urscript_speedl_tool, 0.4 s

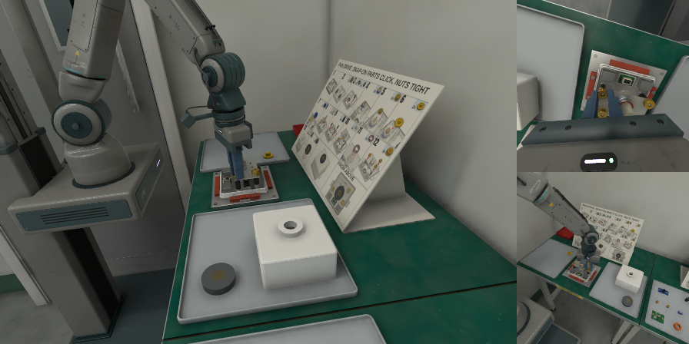R -77 304 586, 0 100 0, -44 0 90, 16. Base. Camera 376, -4 47 88, 100 9 0

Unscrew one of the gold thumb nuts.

speedl(in_tool([0.001, 0.004, 0.000, -0.01, 0.00, -2.08]), a=5)
rq_move(255)
set_base([0.000, 0.000, 0.000])
